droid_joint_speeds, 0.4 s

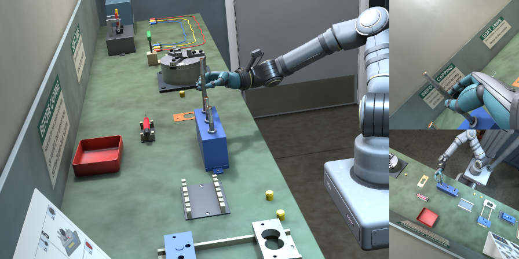R joints 115 54 70 110 67 46 -43, 451 -243 168, 59 81 5, 81 -59 2, 7, tips 13 30 104, 18 49 105, 4 50 105. Torso joints 465. Base. Camera 540 1124 685, -3 -90 -42, -99 9 -11

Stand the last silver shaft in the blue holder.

[-0.01, 0.09, -0.05, 0.04, 0.01, -0.03, -0.12, 1.00, 0.000, 0.000, 0.000, 0.000, 0.000, 0.000, 0.000, 0.000, 0.000, 0.000, 0.000, 0.000, 0.000]
